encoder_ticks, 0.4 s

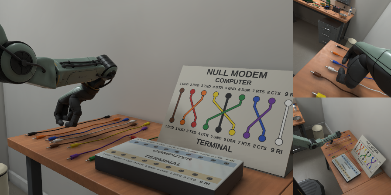R joints 43 38 54 39 -100 -73, 572 -280 47, -20 22 -96, 77 64 -1, 7, tips 22 38 129, 24 75 131, 8 53 90, -13 48 80. Torso joints 695. Base. Camera -465 -399 326, 97 -17 -17, -17 -99 0
2537,2478,2658,2491,907,1218,7,22,38,129,24,75,131,8,53,90,-13,48,80,695,0,0,2048

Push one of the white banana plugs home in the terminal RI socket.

2537,2442,2700,2497,912,1221,5,22,39,129,24,74,131,8,53,90,-12,48,80,695,0,0,2048
